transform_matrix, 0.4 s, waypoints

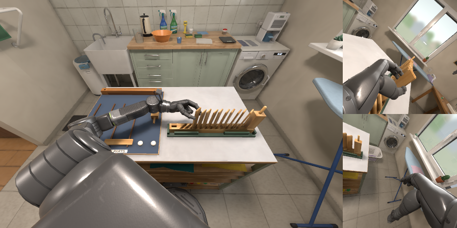R 316 -439 1193, 0 0 -100, 100 0 0, 96, tips 15 -12 123, 21 106 124, 4 106 125, -13 107 122, -28 104 102. L 422 166 994, -15 -98 -13, -99 16 -4, 26, tips 14 -25 124, 24 -67 125, 5 -66 125, -10 -43 56, -22 -42 51. Base. Head 36 48. Camera 63 46 1413, 53 39 -75, 59 -81 -1
right matrix: 0.000 1.000 0.000 0.316 1.000 0.000 0.001 -0.439 0.001 0.000 -1.000 1.193; gripper: 0.096; thumb: 0.015 -0.012 0.123; index: 0.021 0.106 0.124; middle: 0.004 0.106 0.125; ring: -0.013 0.107 0.122; little: -0.028 0.104 0.102
left matrix: -0.056 -0.987 -0.152 0.422 -0.124 0.158 -0.980 0.166 0.991 -0.036 -0.131 0.994; gripper: 0.026; thumb: 0.014 -0.025 0.124; index: 0.024 -0.067 0.125; middle: 0.005 -0.066 0.125; ring: -0.010 -0.043 0.056; little: -0.022 -0.042 0.051
base: 0.000 0.000 0.000
head: 0.627 0.837

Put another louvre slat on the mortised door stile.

right matrix: 0.000 1.000 0.001 0.316 1.000 0.000 0.001 -0.439 0.001 0.001 -1.000 1.193
left matrix: -0.057 -0.987 -0.152 0.422 -0.125 0.158 -0.979 0.166 0.990 -0.037 -0.133 0.980; gripper: 0.011; thumb: 0.016 -0.048 0.117; index: 0.023 -0.058 0.123; middle: 0.005 -0.053 0.119; ring: -0.011 -0.043 0.056; little: -0.021 -0.042 0.051
head: 0.629 0.837
